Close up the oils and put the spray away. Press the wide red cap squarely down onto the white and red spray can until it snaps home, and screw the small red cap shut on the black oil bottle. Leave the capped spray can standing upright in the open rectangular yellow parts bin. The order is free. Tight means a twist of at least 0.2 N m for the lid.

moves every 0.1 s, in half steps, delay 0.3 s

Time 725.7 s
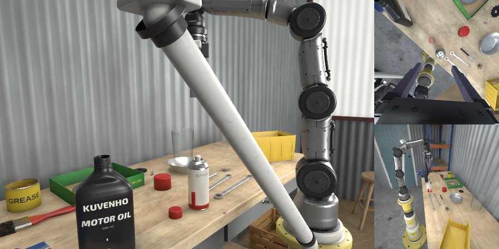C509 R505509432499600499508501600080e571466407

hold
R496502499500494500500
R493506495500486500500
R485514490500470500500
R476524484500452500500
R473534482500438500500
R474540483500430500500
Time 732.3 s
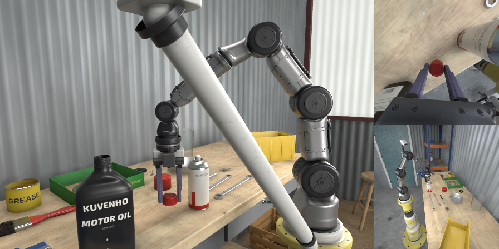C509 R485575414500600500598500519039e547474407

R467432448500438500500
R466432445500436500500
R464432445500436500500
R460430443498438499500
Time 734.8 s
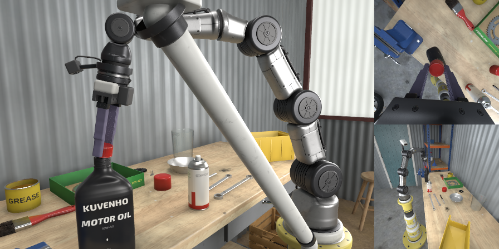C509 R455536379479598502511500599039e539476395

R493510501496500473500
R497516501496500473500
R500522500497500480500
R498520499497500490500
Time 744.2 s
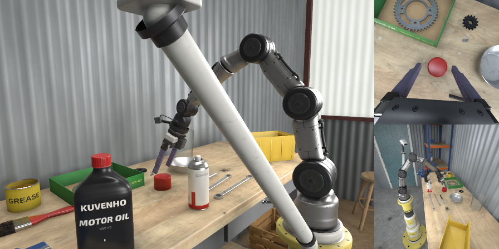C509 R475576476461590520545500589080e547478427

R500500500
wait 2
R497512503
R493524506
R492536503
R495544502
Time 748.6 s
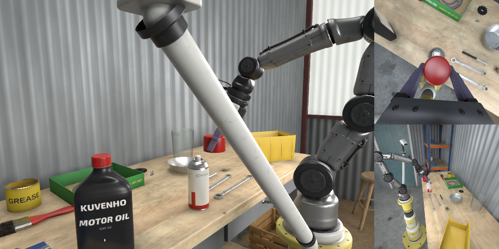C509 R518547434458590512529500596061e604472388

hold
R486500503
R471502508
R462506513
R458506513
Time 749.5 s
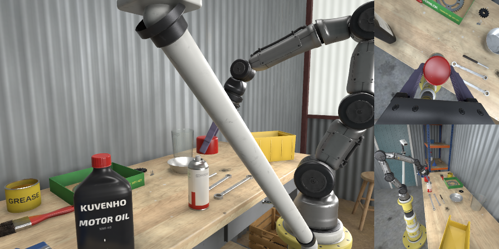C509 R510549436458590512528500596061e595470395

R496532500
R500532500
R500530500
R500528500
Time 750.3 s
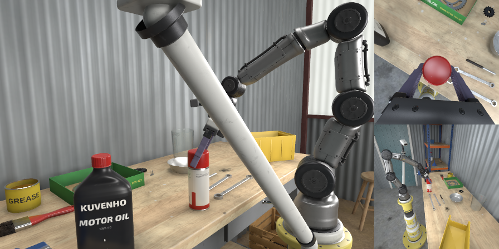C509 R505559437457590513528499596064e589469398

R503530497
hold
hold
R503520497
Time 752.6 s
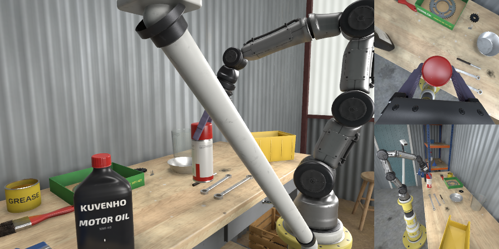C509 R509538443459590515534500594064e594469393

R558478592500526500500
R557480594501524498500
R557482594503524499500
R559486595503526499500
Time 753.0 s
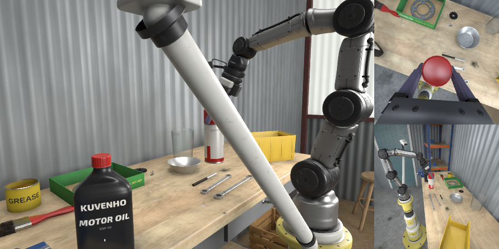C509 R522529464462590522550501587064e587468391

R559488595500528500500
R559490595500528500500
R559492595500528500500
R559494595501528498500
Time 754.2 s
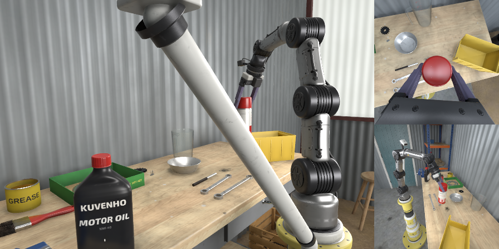C509 R561523525481590539590500544064e577470430

R559500593502522501500
R557500590503520499500
R552500584501518498500
R547498575502514501500
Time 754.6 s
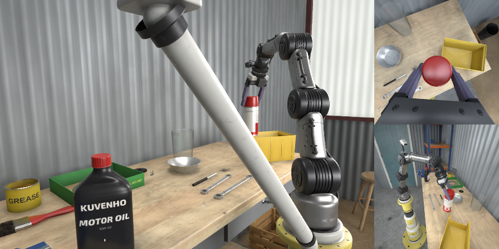C509 R572524543487590541596500529064e579475444

R535500553502510501500
R520498532
R509496515501502498500
R504496506
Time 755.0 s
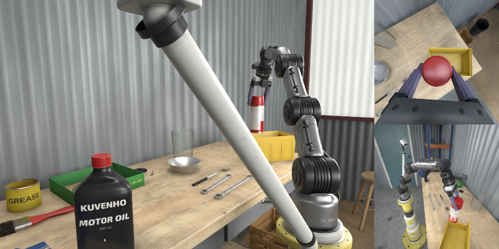C509 R585524562493590543599500515064e584491467

R499496502
hold
hold
hold
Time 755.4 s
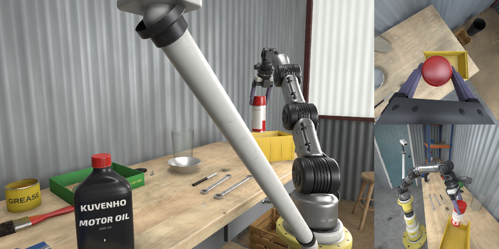C509 R587524565495590543599500514064e584494470

R500512500
R500532500
R500558500
R501578498
R501592498
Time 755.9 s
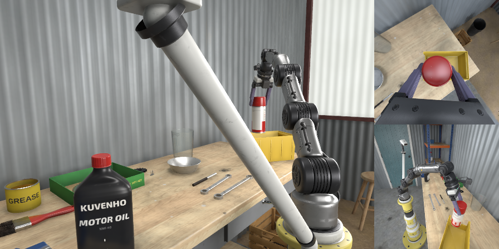C509 R587528565494590543599500514064e584493469

R501592498
R499582497
R499564497
R500542500
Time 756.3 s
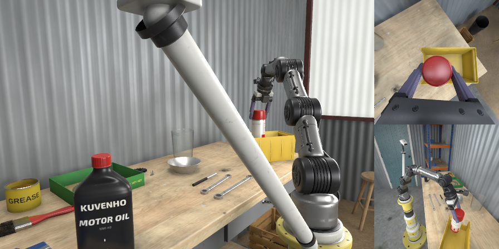C509 R587547565494590543599500514064e584490465

R500526500
R500518500
R500514500
hold
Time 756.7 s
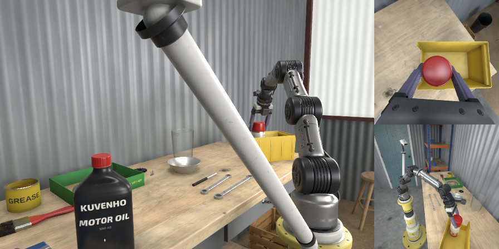C509 R587558565494590543599500514064e584491466

R501502498
hold
hold
R500504500500502500516
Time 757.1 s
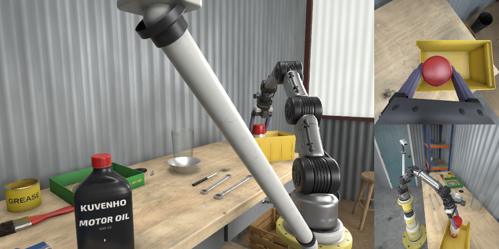C509 R587559565494590543599500514064e584492466

hold
hold
hold
R500498500
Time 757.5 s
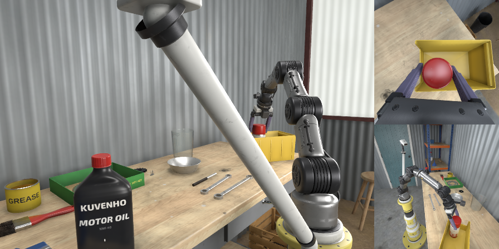C509 R587560565495590544599500513080e584491466

R500490496
R502480490
R504460480
R504440474
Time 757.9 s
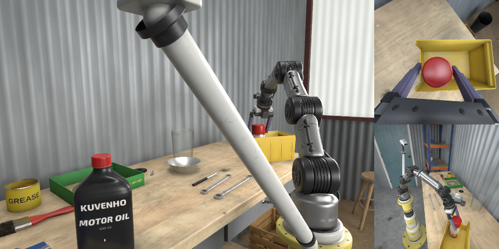C509 R586559565495590544599500513080e584491466

R504420474
R503412476
R502416479
R502428484
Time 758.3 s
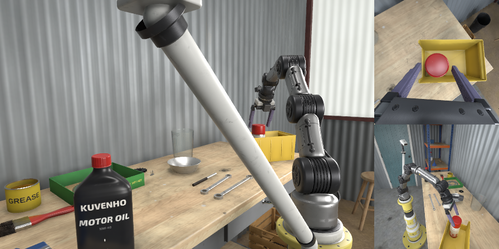C509 R587547560495590544599500513080e584486460

R502448490
R500468494
hold
R500496500
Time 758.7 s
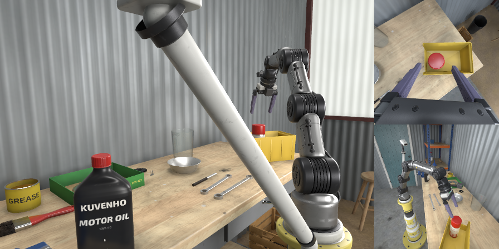C509 R588531556495590544599500513080e584483457

R500500500
hold
hold
hold
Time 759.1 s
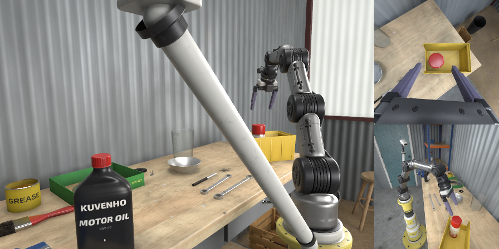C509 R588529556495590544599500513080e584483457

hold
hold
hold
hold
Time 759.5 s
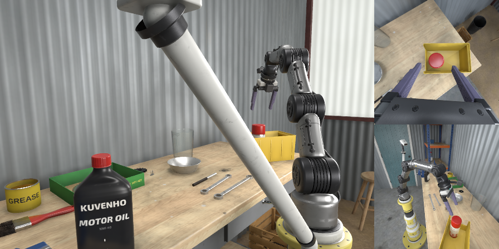C509 R588529556495590544599500513080e584483457

hold
hold
hold
hold
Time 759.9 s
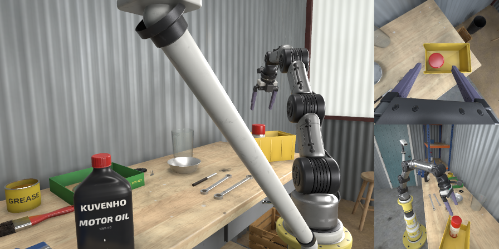C509 R588529556495590544599500513080e584483457

done
